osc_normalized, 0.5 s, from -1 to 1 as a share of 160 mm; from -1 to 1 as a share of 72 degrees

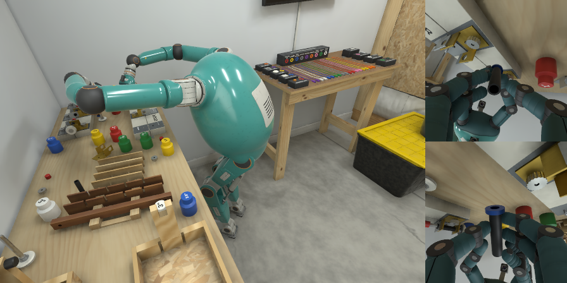R 522 158 973, 0 70 -71, -100 -3 -4, 10, tips 0 -14 145, 12 13 147, -12 13 147. L 523 192 995, 0 -70 -71, 97 18 -19, 23, tips 0 21 145, 12 -19 146, -12 -19 146. Base. Camera -387 948 1443, 36 -73 -57, -92 -40 -7

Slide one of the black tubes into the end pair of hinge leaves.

[0.000, 0.000, 0.006, 0.000, 0.000, 0.000, 1.00, 0.000, 0.000, 0.000, 0.000, 0.000, 0.000, 0.000, 0.000, 0.000, -0.003, 0.044, 0.042, 0.000, 0.000, 0.000, 0.59, 0.000, 0.000, 0.000, 0.000, 0.000, 0.000, 0.000, 0.000, 0.000, 0.000, 0.000, 0.000]
